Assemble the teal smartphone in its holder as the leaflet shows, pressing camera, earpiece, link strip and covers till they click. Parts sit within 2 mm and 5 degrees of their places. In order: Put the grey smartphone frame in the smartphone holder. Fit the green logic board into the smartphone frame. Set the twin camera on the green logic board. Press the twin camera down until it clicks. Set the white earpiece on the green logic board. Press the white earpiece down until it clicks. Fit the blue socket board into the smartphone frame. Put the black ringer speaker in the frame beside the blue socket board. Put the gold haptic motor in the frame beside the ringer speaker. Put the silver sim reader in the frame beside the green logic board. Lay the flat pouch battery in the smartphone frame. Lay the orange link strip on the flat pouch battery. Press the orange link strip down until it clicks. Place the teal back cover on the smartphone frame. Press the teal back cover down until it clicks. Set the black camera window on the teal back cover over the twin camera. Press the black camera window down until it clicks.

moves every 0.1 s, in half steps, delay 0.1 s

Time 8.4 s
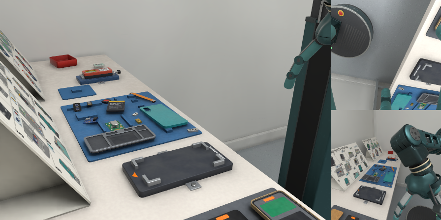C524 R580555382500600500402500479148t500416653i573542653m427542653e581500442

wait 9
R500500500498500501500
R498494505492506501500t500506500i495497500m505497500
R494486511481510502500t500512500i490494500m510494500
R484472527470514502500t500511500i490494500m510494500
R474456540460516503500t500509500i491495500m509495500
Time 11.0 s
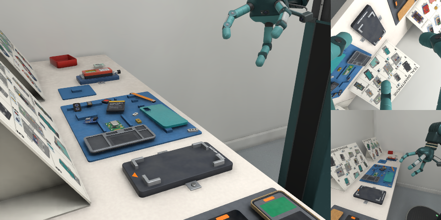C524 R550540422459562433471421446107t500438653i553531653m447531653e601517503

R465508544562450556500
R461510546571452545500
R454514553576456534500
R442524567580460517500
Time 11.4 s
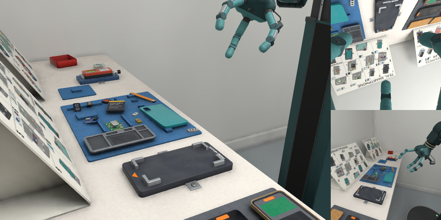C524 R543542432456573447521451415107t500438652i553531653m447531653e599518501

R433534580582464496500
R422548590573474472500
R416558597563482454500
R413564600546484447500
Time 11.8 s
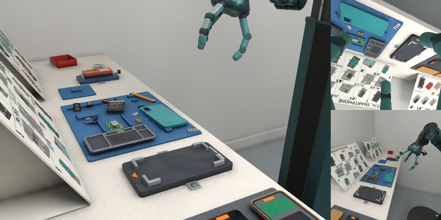C524 R531548447468592478540492409107t500438652i553531653m447531653e594518493

R414566602533478452500
R416564607518460472500
R418556611507444490500
R419544613502438499500
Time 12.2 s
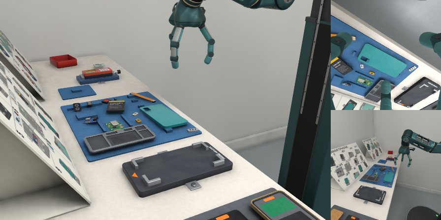C524 R514562468500600499555499417107t500438652i553531653m447531653e581517486

R421532607502442504500
R434520584502458504500
R455510555502474504500
R475504528501486502500
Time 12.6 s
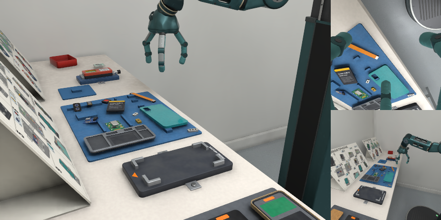C524 R498569490501600500584499445107t500438652i553531653m447531653e577516491

hold
hold
hold
hold
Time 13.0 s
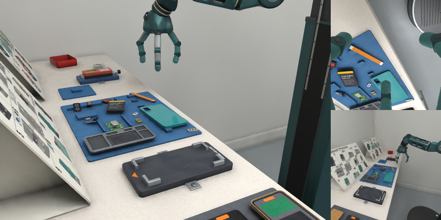C524 R497569493500600500586500449107t500438652i553531653m447531653e577516491

B500500502
B502500511
B505500528
R499500498 B509500547
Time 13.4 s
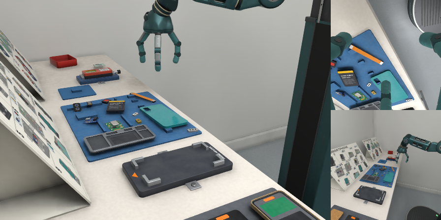C524 R496569491500600500587500450107t500438652i553531653m447531653e577516490

R498502496 B511501561
B512501567
R498500496 B512501565
B511501557
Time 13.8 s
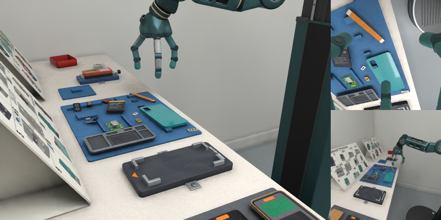C524 R495569472500600500593500464107t500438652i553531653m447531653e575516484

B508500544
B504500526
R502500504 B504500511
R500500504 B514500510
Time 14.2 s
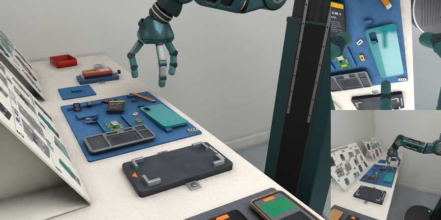C524 R496569455500600500597500476107t500438652i553531653m447531653e573516478

B529501520
B544501533
R490506491 B554502540
R491506491 B559502542
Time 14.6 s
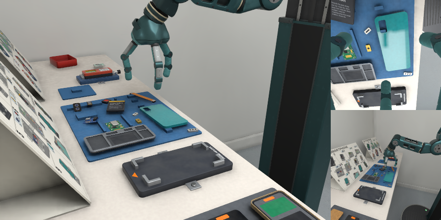C524 R491569445499600499598500482107t500438652i553531653m447531653e566516471

B558502543
B551502537
B538501529
B523501516
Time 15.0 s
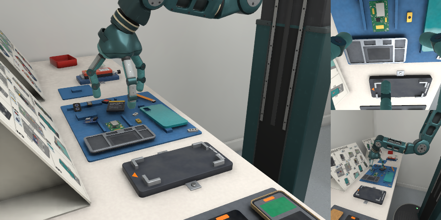C524 R476570417501600500600499493107t500438652i553531653m447531653e549516454

R505496506
hold
hold
hold
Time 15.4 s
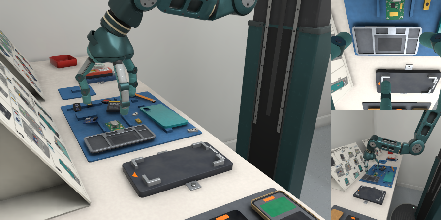C524 R474569412500600500600500496107t500438652i553531653m447531653e545516449

hold
hold
hold
hold
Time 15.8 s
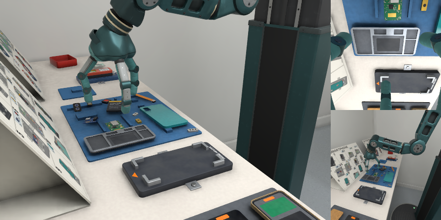C524 R474569411500600500600500496107t500438652i553531653m447531653e545516449

hold
hold
R500524500
R499548498
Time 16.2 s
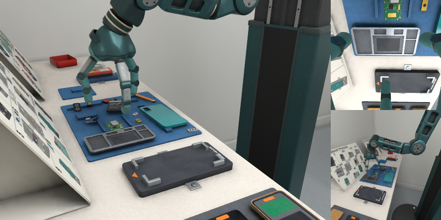C524 R474569412500600500600500496107t500438652i553531653m447531653e545516449

R500562500
R500556500
R501536502
hold
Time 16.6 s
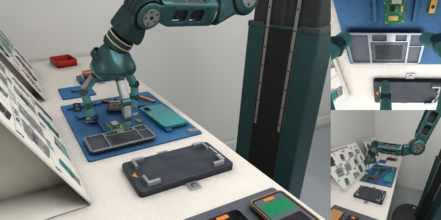C524 R474580412500600500600500496107t500438652i553531653m447531653e545516449

hold
hold
R500512500
R499526498
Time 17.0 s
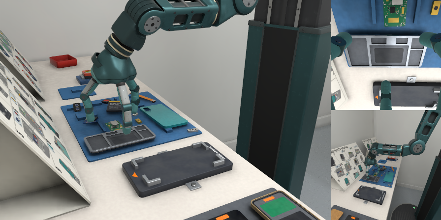C524 R474582412500600500600500496107t500438652i553531653m447531653e545516449

R499538498
R499542498
R500536500
R500524500
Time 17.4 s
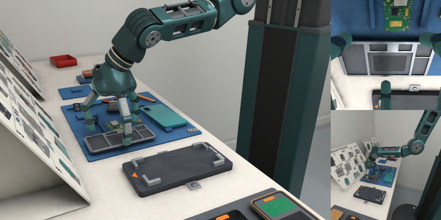C524 R474589412500600500600500496107t500438652i553531653m447531653e544516448

hold
R500504500
R500500500
Rt500507500i496498500m504498500
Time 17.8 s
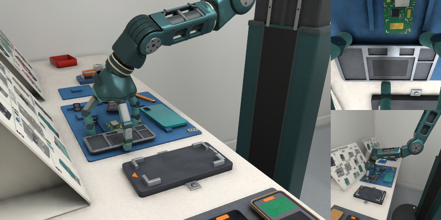C524 R474592412500600500600500496107t500438652i553531653m447531653e543516448

Ri491495500m509495500
Rt500508500i491495500m509495500
Rt500499500i500500499m501500500
Rt500502500i497498500m505497500
Rt500503500i495497500m507496500
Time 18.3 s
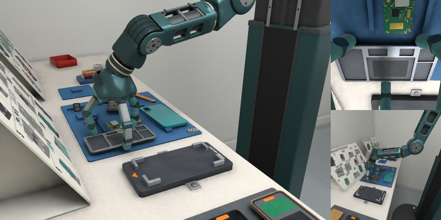C524 R474592412500600500600500496099t500443653i549528653m449530653e543516448

Rt500506500i493496500m509495500
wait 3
R500488500
R504474498
R514456487
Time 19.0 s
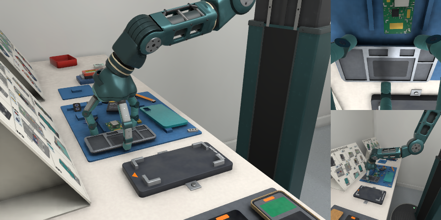C524 R474591412500600500600500496096t500445653i547527653m449530653e544516448

R532446475500502500500
R554456454
R573476437503500501500
R582492428503500501500
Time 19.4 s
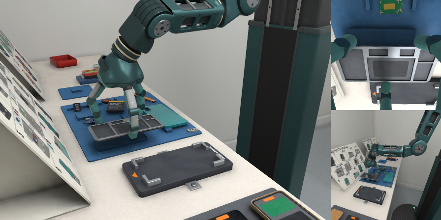C524 R482581405499600500600501495096t500445653i547527653m449530653e549517448

R583498426
R580504429500502500500
R575506434501500502500
R555512451
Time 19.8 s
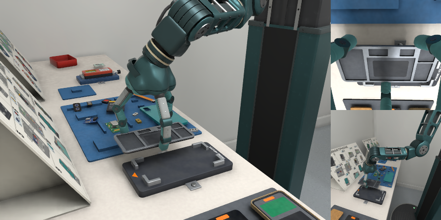C524 R497581392498600501600502495096t500445653i547527653m449530653e551517446

R535518471
R514514487
hold
hold
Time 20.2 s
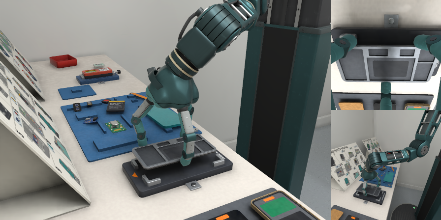C524 R505584384497600502600503495096t500445653i547527653m449530653e552516442

hold
hold
R503506503
R506512504
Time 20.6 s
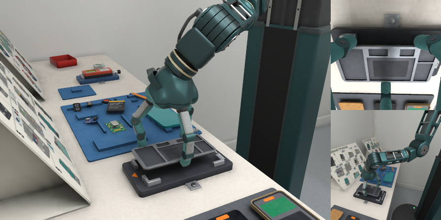C524 R505584385498600501600503495096t500445653i547527653m449530653e552516442

R506516504
R505514502
R505512502
R503510501
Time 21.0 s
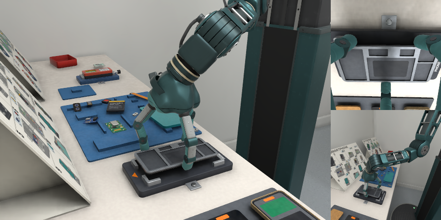C524 R506587385498600501600502495096t500445653i547527653m449530653e552516442

R500508500
R500506500
R502504499
hold
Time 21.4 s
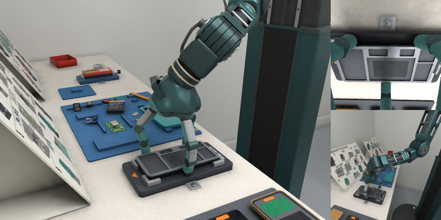C524 R507589385498600502600502495096t500445653i547527653m449530653e552516442

R504500498
R504500498
R502504499498502496500
R500506500
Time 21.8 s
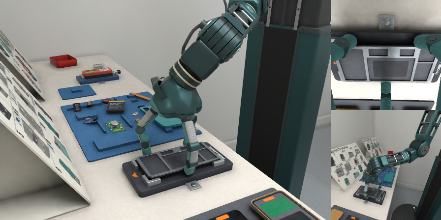C524 R507589385498600501600502495096t500445653i547527653m449530653e552516442

R500506500498500496500
hold
Rt500501500i499499500m506497500
Rt500497500i503502500m501499500
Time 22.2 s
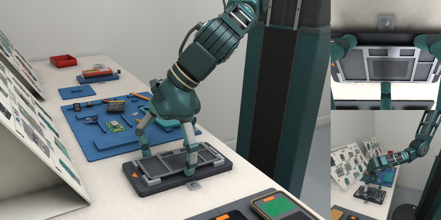C524 R507590385500600500600500495096t500445653i547527653m449530653e552516442

Rt500494500i507504500m498501500
Rt500494500i507504500m498501500
Rt500494500i506503500m498501500
Rt500493499i506503499
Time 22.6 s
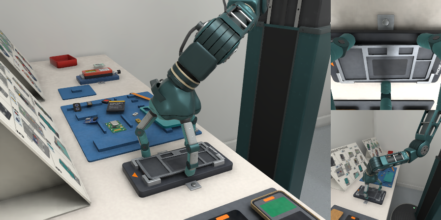C524 R507590385500600500600500495102t500442653i550529653m447531653e552516442

hold
Rt500492499i507504499
Rt500491499i508504499
R500498500t500490499i508505499
R500494500i509505499
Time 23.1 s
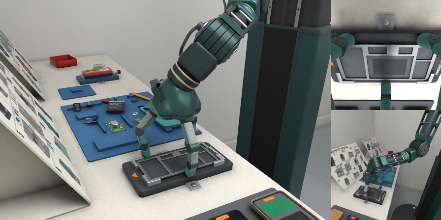C524 R507590385500600500600500495103t500442652i551529653m446531653e552516442

R500488500t500489500i509505499
R500478500t500491500i509505499
R500472500t500504501i499499500m502499500
R500468500t500511501i490494501m504498500
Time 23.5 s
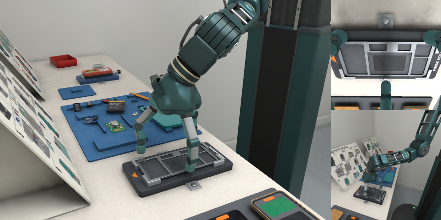C524 R507586385500600500600500495115t500432652i558534652m446531653e552516443

R500472500t500510500i489493501
R500482500t500504500i495497501m504498500
Rt500504500i496498500m504498500
Rt500497500m502499500
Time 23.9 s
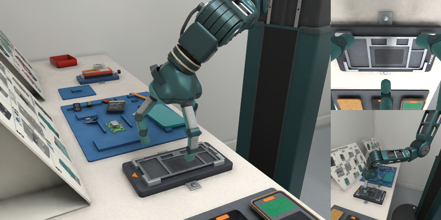C524 R507582385500600500600500495099t500442653i549528653m450529653e553516444

Rt500502500i492495499m507496500
Ri499499500m501499500
Rt500500499
R497500503t500507499i493496499m507496499
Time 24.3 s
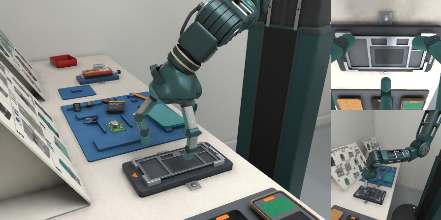C524 R507582385500600501600500495092t500443653i545526653m454526653e553516443

R486502517t500504500i494497500m505497500
R472504535t500510500i490494494m510494496
R450506560t500512496i490494488m510494489
R433508580500498500500t500512494i489494485m510494487
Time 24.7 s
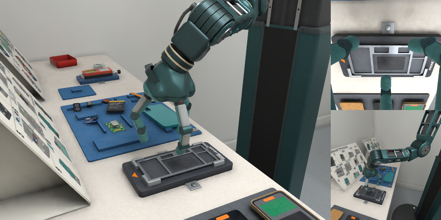C524 R502583392500600501600500495069t500453652i534520647m464521649e553517447

R423508593498496501500t500511490i490494489m510494488
R422508596t500512488i490494495m510494494
R422508596500498500500t500512491i491495499m510494497
R423508593501498502500i495497500m506497499
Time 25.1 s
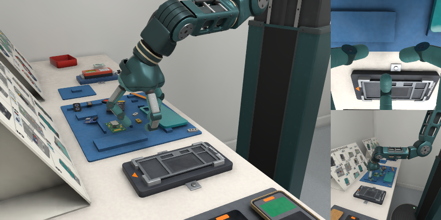C524 R486584411501600499600499497039t500469639i522513637m477513637e553518453

R424508591501498502500t500505498i496498500m505497499
R428508585501498502500t500504499
R442506567t500504500
R463504545t500504500
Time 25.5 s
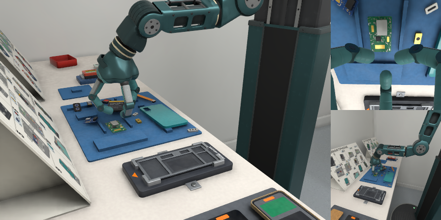C524 R472586428501600499600499498029t500475637i519511637m481511636e549517454

R483500521t500506498i494497497m505497497
Rt500510494i488493491m512493492
R502500499t500501499i498499499m502499499
Rt500498502i504502503m496502503
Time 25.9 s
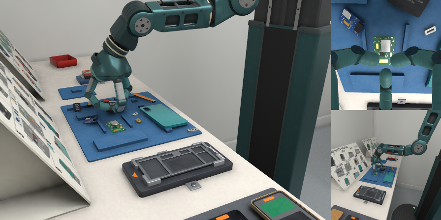C524 R469586431500600500600500498012t500483633i511506632m489506632e547517455

Ri507504505
hold
R500502500500498500500
R499514503
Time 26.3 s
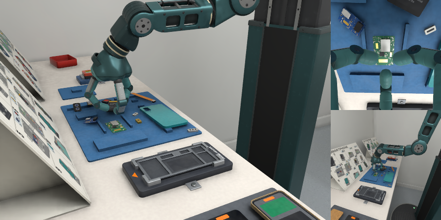C524 R469586431500600500600500498024t500479637i517510636m482510636e548517455

R497528503
R497538503
R497542503
R499534503
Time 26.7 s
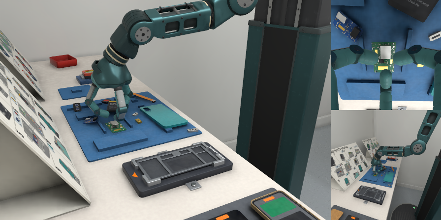C524 R469592431500600500600500499025t500479637i518510636m482510637e546517454

R498522501500500500500
hold
hold
Rt500501500m501500500
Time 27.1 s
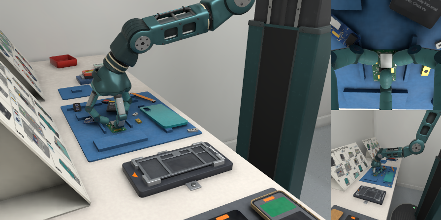C524 R469596431500600500600500499025t500479637i517510636m482510637e544516454

Rt500506500i496498500m504497500
hold
Rt500505500m504497500
Rt500499499i501500500m505497500
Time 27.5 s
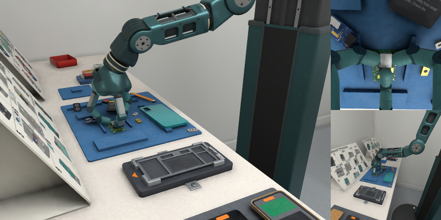C524 R469596431500600500600500499019t500483638i516509637m485508637e545517454

Rt500501498i498499498m502499498
Rt500503497i495497497m504498497
R500502500t500504498m503498497
R500504500m502499498
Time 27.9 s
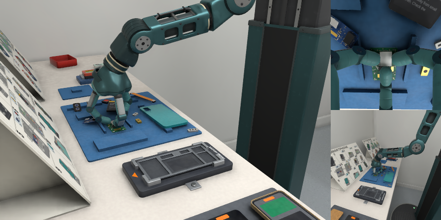C524 R469596431500600500600500499017t500482637i516509636m488507635e545517454

hold
hold
hold
hold
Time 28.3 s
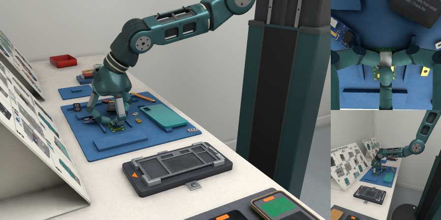C524 R469596431500600500600500499015t500482637i516509636m490506634e544516454

hold
hold
hold
R500490500
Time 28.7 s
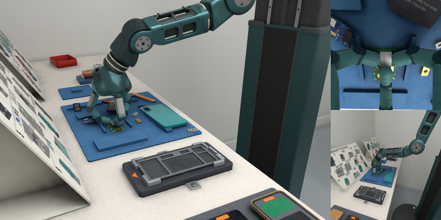C524 R469596431500600500600500499015t500482637i516509636m490506634e544516454

R502476495
R512458473i496497497
R528452446t500502499i497498498m499501501
R543464420499502503500
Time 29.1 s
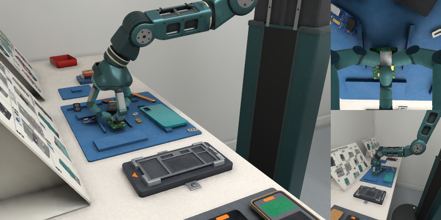C524 R471589426500600500600500499015t500482637i516509637m490506634e548517454

R551484403500504504500
R554496395
R552500391501504502500
R553500393501504502500
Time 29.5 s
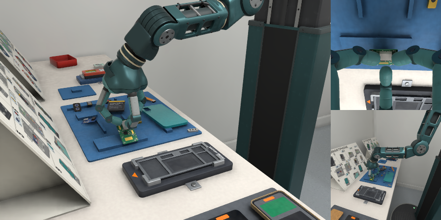C524 R482587406497600501600503496016t500482637i516509637m489506635e549517449

R555500392499504503500
R555502397499502503500
R552506400499502503500
R539516426t500503499
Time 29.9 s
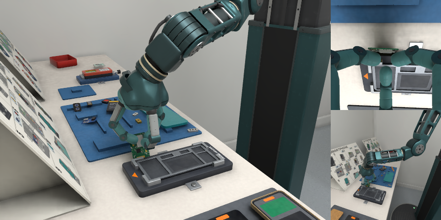C524 R493587384495600501600505494013t500484636i513508635m489506635e547514438

R524524454t500502499i498499500
R508518483t500502501i500500502m500500502
R502506495t500504501i497498502m502499502
Rt500504501i497498501m503498501
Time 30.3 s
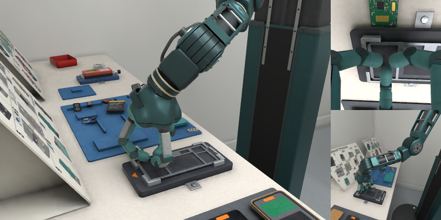C524 R496591378495600501600505494011t500486636i513507636m489507636e546513432

Rt500505500i496498500m504498500
Rt500505500i495497500m504497500
R499498503500498500500t500496500i503502500m496502500
R496488506502492499500t500488501i509505500m490506500
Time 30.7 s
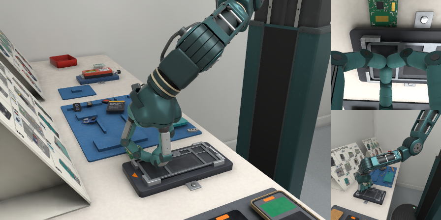C524 R496590378495600500600505494001t500492637i508505637m492504637e546513432

R490478517504482498500t500487500i511506500m489506500
R478478545505464498500
R469486568509450496500i504502500
R465494579509444496500
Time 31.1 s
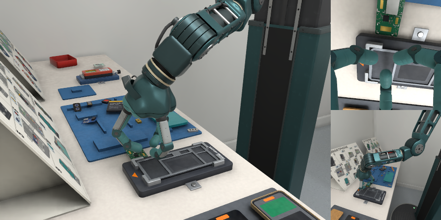C524 R493587384496600503599504512026t500478637i518511637m482510637e547514438

R466498572507450497500
R472500556505464498500
R482498534504478500500
R492500517504488500500
